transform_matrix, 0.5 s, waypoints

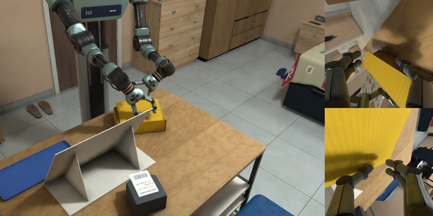R 703 20 105, 32 55 -77, 8 80 60, 27, tips 0 -21 145, 12 23 146, -12 23 146. L 515 28 80, 4 -81 -58, 43 54 -72, 80, tips 0 49 145, 12 -48 147, -12 -48 146. Base. Camera 1782 -558 955, -71 43 -56, 47 88 7
right matrix: -0.945 0.077 0.318 0.703 0.250 0.798 0.548 0.020 -0.211 0.598 -0.773 0.105; gripper: 0.027; thumb: 0.000 -0.021 0.145; index: 0.012 0.023 0.146; middle: -0.012 0.023 0.146
left matrix: -0.902 0.430 0.041 0.515 0.221 0.540 -0.812 0.028 -0.372 -0.723 -0.582 0.080; gripper: 0.080; thumb: 0.000 0.049 0.145; index: 0.012 -0.048 0.147; middle: -0.012 -0.048 0.146
base: 0.000 0.000 0.000

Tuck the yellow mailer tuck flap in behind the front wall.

right matrix: -0.948 0.082 0.307 0.699 0.247 0.797 0.551 0.023 -0.199 0.599 -0.776 0.096; gripper: 0.039; thumb: 0.000 -0.033 0.148; middle: -0.012 0.024 0.146
left matrix: -0.900 0.435 0.038 0.526 0.227 0.540 -0.810 0.026 -0.373 -0.720 -0.585 0.078
